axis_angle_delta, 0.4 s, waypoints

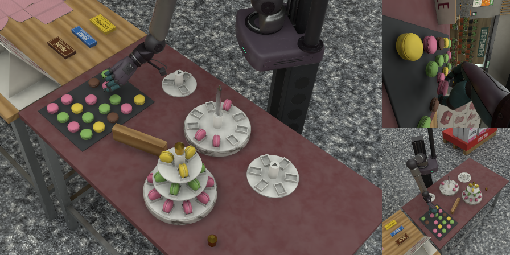R 648 10 56, 65 -35 -67, 53 85 6, 22, tips 15 21 124, 15 72 125, 6 44 70, -9 40 62, -21 39 56. Base. Camera 664 1454 1439, -15 -64 -75, -98 22 1

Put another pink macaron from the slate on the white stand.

position: -6.5 3.1 2.5; rotation: 0.76 0.27 0.60 20.4; gripper: 0.7; thumb: 0.1 1.2 -0.2; index: 0.1 -1.2 -0.3; middle: 0.0 0.0 -0.4; ring: 0.0 0.0 -0.4; little: 0.0 0.0 -0.2
base: 0.0 0.0 0.0
